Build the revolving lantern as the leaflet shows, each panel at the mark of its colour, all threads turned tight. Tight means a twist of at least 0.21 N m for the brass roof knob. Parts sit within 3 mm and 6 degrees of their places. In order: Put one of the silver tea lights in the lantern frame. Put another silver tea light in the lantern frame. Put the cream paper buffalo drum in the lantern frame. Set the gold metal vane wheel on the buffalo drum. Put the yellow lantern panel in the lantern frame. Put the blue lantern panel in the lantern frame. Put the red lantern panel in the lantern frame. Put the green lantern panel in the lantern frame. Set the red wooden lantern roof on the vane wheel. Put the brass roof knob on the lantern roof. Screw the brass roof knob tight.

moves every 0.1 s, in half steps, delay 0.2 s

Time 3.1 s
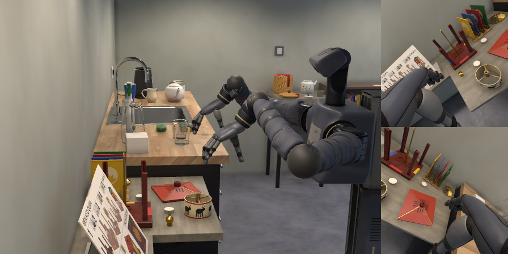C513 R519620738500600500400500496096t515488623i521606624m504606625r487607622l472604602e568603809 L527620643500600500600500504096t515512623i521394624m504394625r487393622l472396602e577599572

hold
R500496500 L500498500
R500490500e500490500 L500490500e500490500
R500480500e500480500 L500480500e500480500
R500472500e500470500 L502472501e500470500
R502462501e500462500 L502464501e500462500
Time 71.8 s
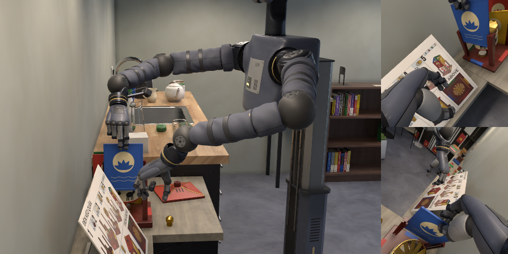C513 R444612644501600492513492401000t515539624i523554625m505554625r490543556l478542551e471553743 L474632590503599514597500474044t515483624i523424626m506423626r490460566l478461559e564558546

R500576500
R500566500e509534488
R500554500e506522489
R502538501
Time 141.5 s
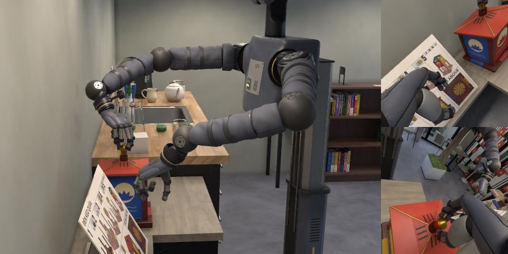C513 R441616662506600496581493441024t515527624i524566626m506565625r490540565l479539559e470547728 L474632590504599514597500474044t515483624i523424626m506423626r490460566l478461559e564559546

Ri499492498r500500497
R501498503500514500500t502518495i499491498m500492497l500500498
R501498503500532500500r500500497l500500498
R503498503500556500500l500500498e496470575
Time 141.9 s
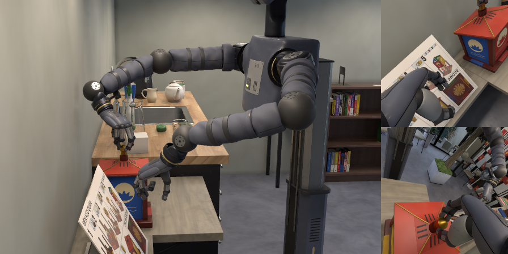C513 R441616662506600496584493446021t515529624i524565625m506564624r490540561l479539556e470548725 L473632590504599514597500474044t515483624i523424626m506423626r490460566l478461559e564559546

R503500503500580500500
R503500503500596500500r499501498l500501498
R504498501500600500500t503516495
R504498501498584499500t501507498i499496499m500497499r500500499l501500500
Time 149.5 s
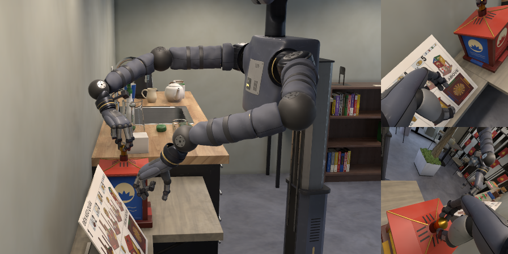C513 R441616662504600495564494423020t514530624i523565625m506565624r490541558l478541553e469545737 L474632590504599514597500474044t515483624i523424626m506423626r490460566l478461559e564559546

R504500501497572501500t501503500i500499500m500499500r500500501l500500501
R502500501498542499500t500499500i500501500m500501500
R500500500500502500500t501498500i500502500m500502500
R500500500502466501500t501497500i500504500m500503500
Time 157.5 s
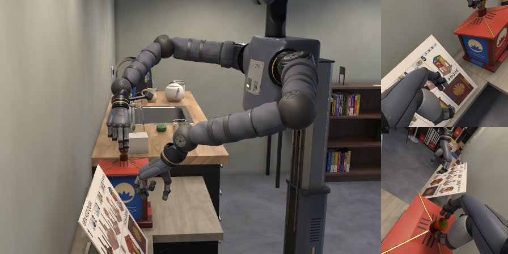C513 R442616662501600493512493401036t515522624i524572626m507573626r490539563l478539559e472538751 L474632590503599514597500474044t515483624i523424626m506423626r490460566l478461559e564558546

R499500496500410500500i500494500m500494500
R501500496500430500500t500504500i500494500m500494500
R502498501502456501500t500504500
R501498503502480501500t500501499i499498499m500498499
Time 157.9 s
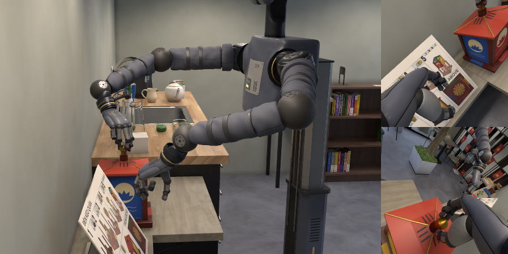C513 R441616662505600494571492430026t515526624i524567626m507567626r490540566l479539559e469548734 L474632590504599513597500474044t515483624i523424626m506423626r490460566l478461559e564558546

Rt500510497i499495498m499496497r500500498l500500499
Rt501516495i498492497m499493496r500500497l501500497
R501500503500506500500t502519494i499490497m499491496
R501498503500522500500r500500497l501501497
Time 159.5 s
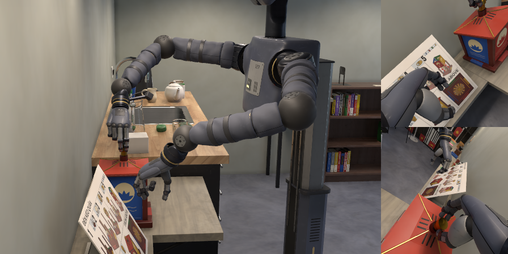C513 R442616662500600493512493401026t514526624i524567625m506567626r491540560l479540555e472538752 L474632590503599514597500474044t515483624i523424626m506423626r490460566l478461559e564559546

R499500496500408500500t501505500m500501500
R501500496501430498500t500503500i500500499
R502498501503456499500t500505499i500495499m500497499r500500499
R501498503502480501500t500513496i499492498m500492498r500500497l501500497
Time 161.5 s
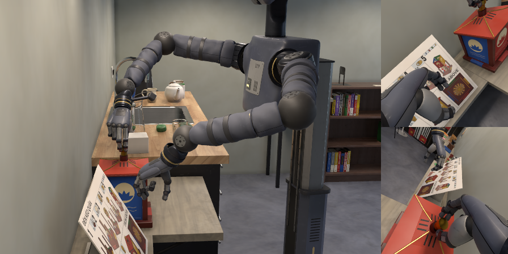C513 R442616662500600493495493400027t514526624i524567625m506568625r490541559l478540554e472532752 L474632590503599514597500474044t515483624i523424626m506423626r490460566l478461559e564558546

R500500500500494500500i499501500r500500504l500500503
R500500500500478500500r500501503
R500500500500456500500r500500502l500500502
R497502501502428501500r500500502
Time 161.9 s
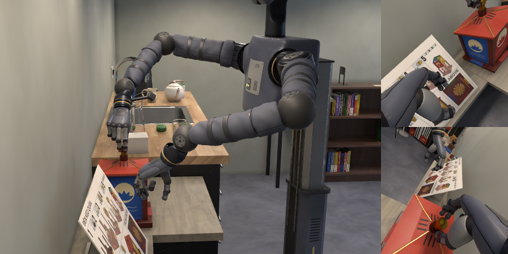C513 R442616662500600493497493400035t515522624i524572625m506572625r490540563l478540557e472533752 L474632590503599514597500474044t515483624i523424626m506423626r490460566l478461559e564558546

R496502501502408501500t500505500i500495500m500494500l501499502
R497500497500402500500m500490500
R499500496501410498500i500495500m500496500
R501500498501430498500t500504500i500494500m500502500
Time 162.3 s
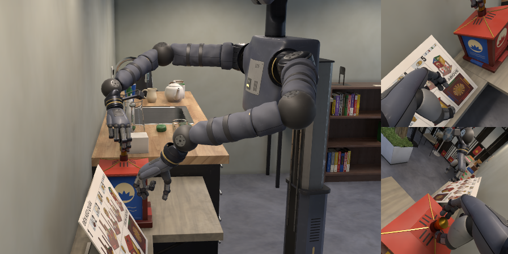C513 R441616663502600494544494410033t515523624i523571626m506571625r490540566l478540559e470544745 L474632591503599513597500474044t515483624i523424626m506423626r490460566l478461559e564558546

R502498501500456500500i500499500
R501498503500480500500t500501500i500498500m500498500
Rt501509497i499495498m500493498r500500498l500500498
R501500503t502516495i499491497m500490497r500500497
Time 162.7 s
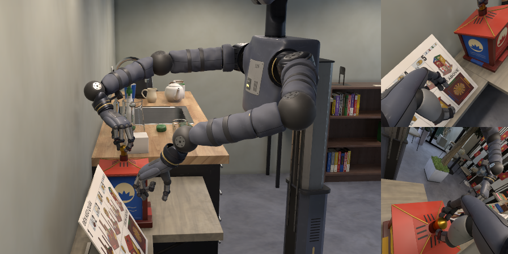C513 R441616662506600496582493444026t515527624i524566626m506569625r490540566l479539560e470550727 L474632590504599514597500474044t515483624i523424626m506423626r490460566l478461559e564558546

R502500501502506501500t503518494i499490497m500491497r500500497l501500497
R502498501502522501500t503518494r500500497
R501498503499546502500t502513496i499493498m500494498r500500497l501500497
R501500504499572502500t502512497i499494498m500495499r500500497
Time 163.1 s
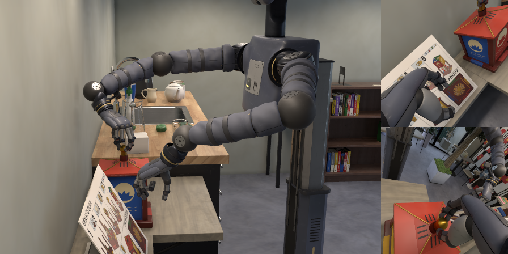C513 R441616662506600496583493445021t514529624i524565625m506564624r490540564l479539558e470550726 L474632590504599514597500474044t515483624i523424626m506423626r490460566l478461559e564558546

R502500505500590500500t502513497r500500497l500500498
R503500503498598499500t502515496i498492498m499493498r500500497l500500498e511452593 Le500500500
R504500501498592499500t502509498i499495499m500496499r500500499l500500499
R504498501498570499500t501501500i500499500m500499500r500500501l500500501
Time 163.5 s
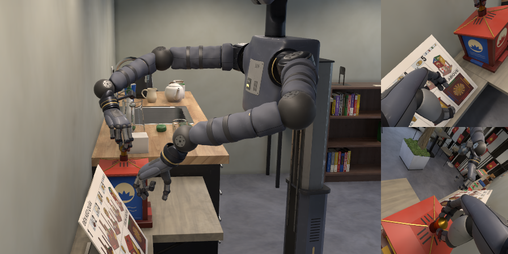C513 R441616662503600495548494412021t514529624i524565625m507565625r491540560l479539555e470546744 L474632590503599514597500474044t515483624i523424626m506423626r490460566l478461559e564558546

R502498501500538500500t500499500i500501500m500501500
R500500500500498500500t501497500i500503500m500502500
R500500500500462500500t501497500i500504500m500503500
R497502501500430500500t501496500i500505500m500505500r500500501l501500501
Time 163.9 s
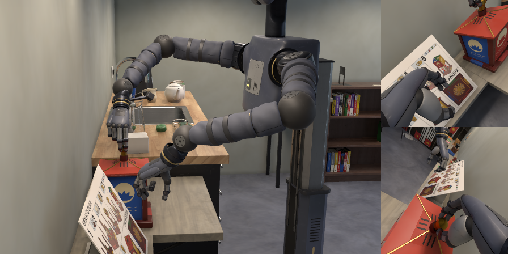C513 R442616662500600493500493400023t514527624i524566625m506566625r491540560l479539554e472535753 L474632590504599514597500474044t515483624i523424626m506423626r490460566l478461559e564558546

R496502501500408500500t501504500i500495500m500495500r499501506l500500505
R496500499500402500500i500495500m500495500
R499498496500410500500i500495500m500498500
R501500498502430501500t500503500i499500499m500502499r500500501
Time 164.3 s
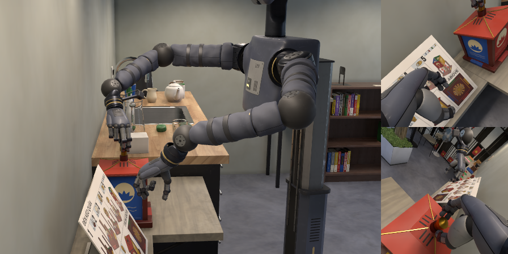C513 R441616663503600494543493410029t515525624i524569625m506569625r490540562l479539556e470545746 L474632591503599513597500474044t515483624i523424626m506423626r490460566l478461559e564558546

R502500501500456500500t500505499i499495499m500496499r500500499
R503500503500480500500t500513497i499492498m500492498r500500497l500500497
Rt501520493i499489497m500489496l501500497
Rr500500497
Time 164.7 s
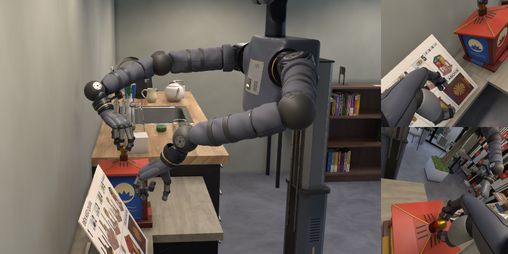C513 R441616662506600495582493444024t516527624i524566625m506566625r490540566l478539560e470550727 L474632590504599514597500474044t515483624i523424626m506423626r490460566l478461559e564558546

R499498502502506501500i499490497m499490496r500500497l501501498
R501498503502522501500l501501498
R501498503500544500500r500500497l500500498
R501500503500572500500t502520494i498491498l500500498
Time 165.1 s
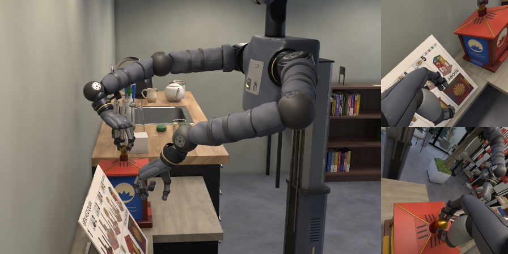C513 R441616662506600496583493444020t515529624i524564625m506564625r490540562l479540556e470550727 L474632590504599514597500474044t515483624i523424626m506423626r490460566l478461559e564558546

R501500503500592500500r500501497l500500498
R501498503499598502500e512450596 Le500500500
R503498503497590501500t501512497i499494498m500494498r500500499
R502498501498570499500t500502500i500499500m500499500r500499501l500500501
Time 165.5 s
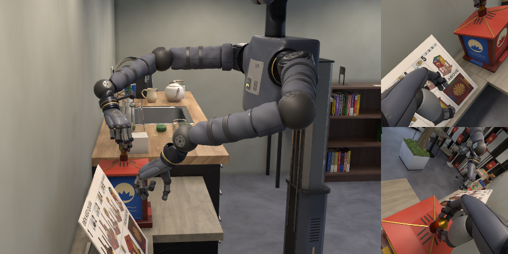C513 R441616662503600495547494412020t515529624i524564625m506564625r490540559l479540554e470546744 L474632590504599514597500474044t515483624i523424626m506423626r490460566l478461559e564558546

R502498501498544499500t500499500i500501500m500501500
R501500503500520500500t501498500i500503500m500502500r500500501
R499500502t501497499i500504499m500503499
Rt501494500i500507500m500505500r500500501l500500501
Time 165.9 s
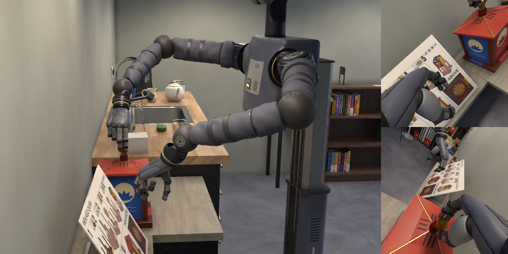C513 R442616662500600493498493400023t513527624i524565626m506565626r490540559l478540554e472535753 L474632590504599514597500474044t515483624i523424626m506423626r490460566l478461559e564558546

Rt501495500m500505500r500500502l501499502
Rl501499504
R500500500500490500500r500500502l501499504
R500500500500472500500i499500500m501500500r500500502l500500503
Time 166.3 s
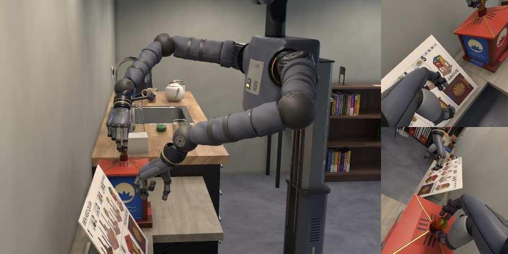C513 R441616662500600493495493400034t515522624i524572626m506571625r490540560l478540555e472534753 L474632590504599514597500474044t515483624i523424626m506423626r490460566l478461559e564558546

R499502502500446500500r500500502
R498500499500422500500i500498500m500499500r500500503l500500501
R496500499500406500500t500509501i500494500m500495500r500500503
R497500497500402500500t500510501m500495500
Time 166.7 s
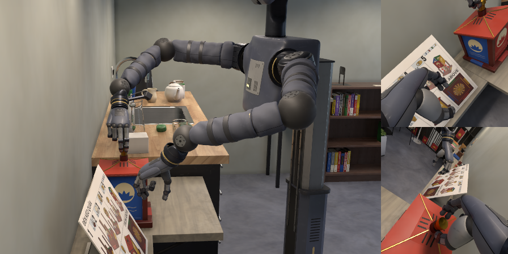C513 R442616662501600493516493402036t515521624i524573626m506572625r490540563l479539559e471541752 L474632590503599514597500474044t515483624i523424626m506423626r490460566l478461559e564558546

R501500496500416500500t500504500i500494500m500495500
R503500497500438500500t500504500i500499500m500495500
R502498501502462501500t500505498i500497499m500498499
Rt500514496i499494498m500496498r500500498l500501498
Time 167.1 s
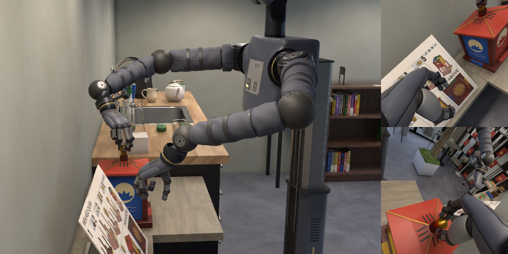C513 R441616662505600495574492433024t515528625i524567626m506567625r490540566l479539559e470550733 L473632590504599513597500474044t515483624i523424626m506423626r490460566l478461559e564558546

R499500502t501520494i499491498m500493497r500500497l501500497
Rt501521493i499491497m500492496l501501497
R502498501500510500500t501520494m500491497r500500497l501501497
R502498501500528500500i498490497r500500497
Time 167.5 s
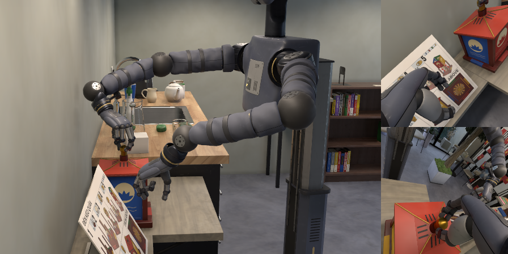C513 R441616662506600496584493446021t516529624i524565625m506566625r490540564l479539558e470551726 L474632590504599514597500474044t515483624i523424626m506423626r490460566l478461559e564558546

R502500501499554502500i498491498m499491497r500500497l500500498
R501500503499580502500r500500497l500500498e500470600
R501500503500594500500
R502500501500598500500t502518495i499492498m500492497r500500498l500500498
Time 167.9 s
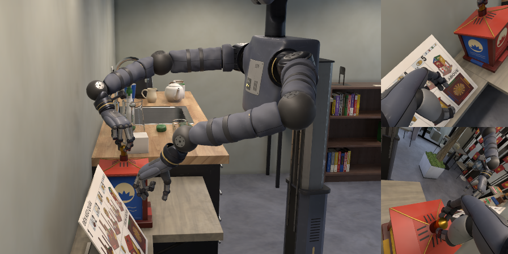C513 R441616662505600495571493429020t515529624i524565625m507565625r490540561l479540555e470549735 L474632590504599514597500474044t515483624i523424626m506423626r490460566l478461559e564558546

R502500501498584499500t501508498i499496499m500496499r500500499l500500499
R502498501498562499500t501500500i500501500m501500500r500500501l500500501
R500498500498526499500t500498500i500502500m500501500
R498500499500488500500t501497500i500503500m500502500
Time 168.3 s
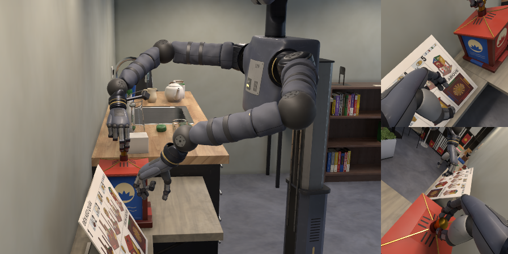C513 R442616662501600493512493401021t515530624i524565625m506566625r491540558l479540552e472539752 L474632590503599514597500474044t515483624i523424626m506423626r490460566l478461559e564558546

R498502499500450500500t501497500i500504500m500503500
R498502499500420500500t500497500i500503500m500503500r500500504l500499504
R496500499500406500500t500503500i500498500m500499500r499500506l500499506
R497500497500402500500t500512498i499493499m500494499r499501504l500499504
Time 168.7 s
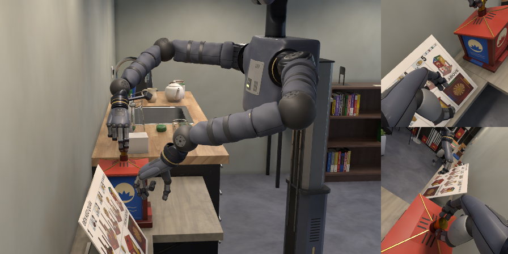C513 R442616662501600493516493401027t515526625i524568625m506568625r491540560l479540554e471541752 L474632590503599514597500474044t515483624i523424626m506423626r490460566l478461559e564558546

R499500496500416500500t500505500i500496500m500496500r500501503l500500502
R503500499500438500500t500501500i500498500m500499500r500500501
R502498501500462500500t500509498i499496499m500497499r500500499l501500499
Rt500518494i499493498m500494497r500500497l501500497
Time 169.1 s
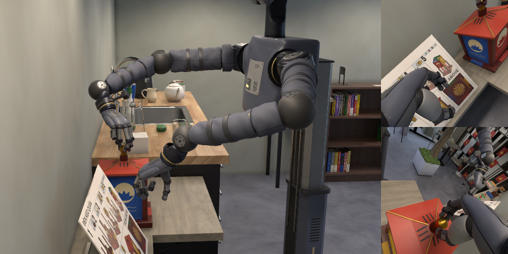C513 R441616662505600495574493433023t516529625i524567626m506566625r490540565l478539559e470550733 L473632590504599513597500474044t515483624i523424626m506423626r490460566l478461559e564558546

R500500500t500521493i499491497m500493497
Rt500521493i499490497m500491497r500500497l501500497
R503498499502510501500r500500497
R503500499502528501500l501501498
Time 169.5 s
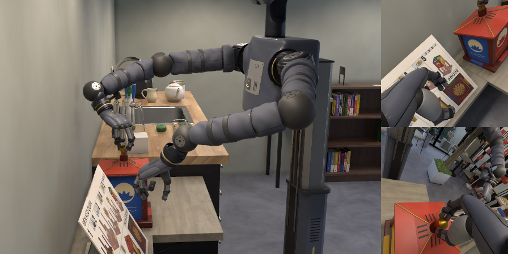C513 R441616662506600495584492446021t516530624i524566625m506566625r490540563l479539557e470551726 L473632590504599513597500474044t515483624i523424626m506423626r490460566l478461559e564558546

R502500501500554500500r500500497l500500498
R502500501499580502500
R502500501499594502500t501520494i499492498r500501497l500500498e506462605
R502500501498598499500t501518494m499492497r500500498
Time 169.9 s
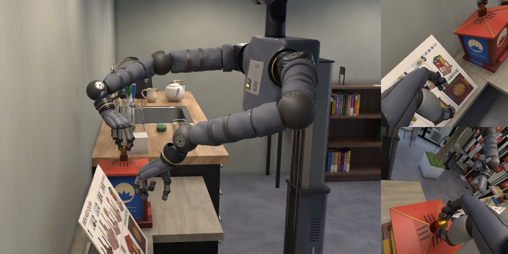C513 R441616662505600496571493430020t515530624i524565625m507566625r490540560l479540554e470550735 L474632590503599514597500474044t515483624i523424626m506423626r490460566l478461559e564558546

R503500499498584499500t501509498i499496499m500496499r500500499
R501500498498562499500t501500500i499500500m500499500r500499501l500500501
R500498500498538499500t501498500i500502500m500501500
Rt501498500i500503500m500503500r500500501
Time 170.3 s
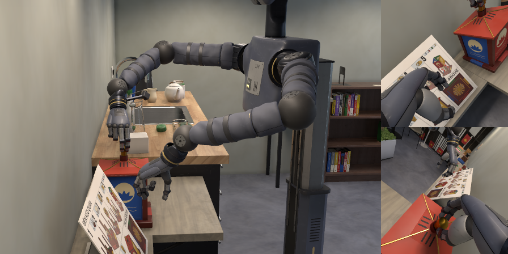C513 R442616662501600493512493401021t514530624i524565625m506566625r490540558l479540552e472540753 L474632590503599514597500474044t515483624i523424626m506423626r490460566l478461559e564558546

R498500499t501497500i500504500m500504500
Rt500494500i500505500m500505500r500500502l500500502
Rm500503500r500500503l501499503
Rr500500503l501498503
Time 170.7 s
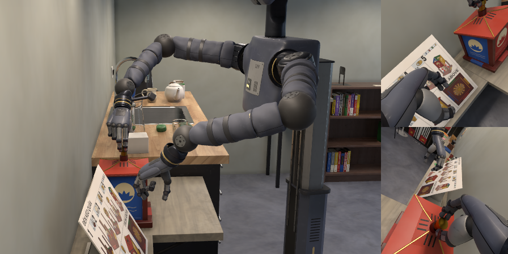C513 R442616662500600492495492400027t515527625i524568625m506569626r491540559l479540553e472535754 L474632590504599514597500474044t515483624i523424626m506423626r490460566l478461559e564558546

R502500501500494500500l501499503
R500500500502480501500r500500502l500500502
R498500499502458501500r500500502
R496502499500432500500r500500502l500500501
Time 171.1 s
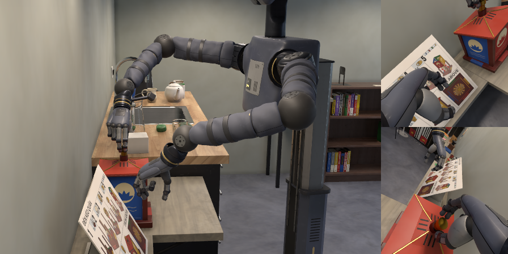C513 R442616662500600492497492400035t515522625i524572625m507572626r491540562l479538557e472536754 L474632590503599514597500474044t515483624i523424626m506423626r490460566l478461559e564558546

R497502501500410500500t500506500i500495500m500494500r499501503l500501502
R498500499500402500500
R499500496500408500500i500495500m500494500
R501500496500428500500t500505500i499500500m500499500
